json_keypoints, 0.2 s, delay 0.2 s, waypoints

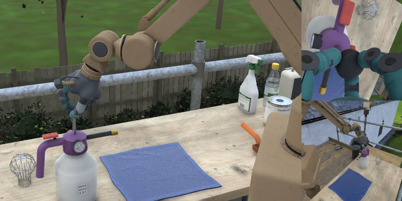R 697 65 323, 45 4 -89, 53 -81 23, 31, tips 0 -27 119, 18 10 118, -26 15 120. Camera 104 1082 868, 30 -86 -41, -94 -34 3
{"arm": {"points": [643.4, 59.6, 430.0, 683.6, 85.3, 317.0, 710.7, 44.1, 328.7], "thumb": [0.0, -26.7, 119.0], "index": [17.9, 10.4, 117.7], "middle": [-25.7, 14.9, 119.5]}}

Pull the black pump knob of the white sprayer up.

{"arm": {"points": [643.3, 59.7, 433.7, 687.4, 79.0, 322.3, 706.5, 49.3, 330.6], "thumb": [0.0, -23.7, 117.1], "index": [14.5, 8.4, 114.7], "middle": [-20.8, 11.9, 117.0]}}
